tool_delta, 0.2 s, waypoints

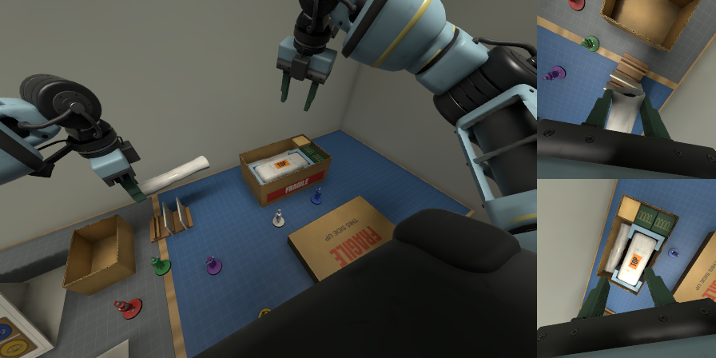R 70 189 463, -8 97 23, 89 18 -42, 54. L -314 324 277, 1 100 0, -67 1 74, 42. Base. Head -26 46. Camera 505, 0 72 70, 100 0 0

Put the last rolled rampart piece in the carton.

R500501500 L500500500500500500490 B506469479
